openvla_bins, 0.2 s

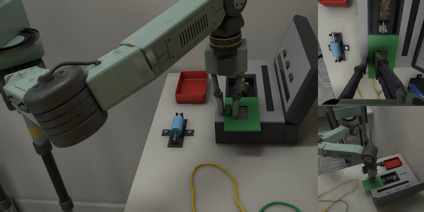R 155 -2 806, 13 84 53, 98 -2 -22, 18. Camera 544, -12 -83 -54

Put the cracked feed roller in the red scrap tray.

127 121 124 128 128 128 39
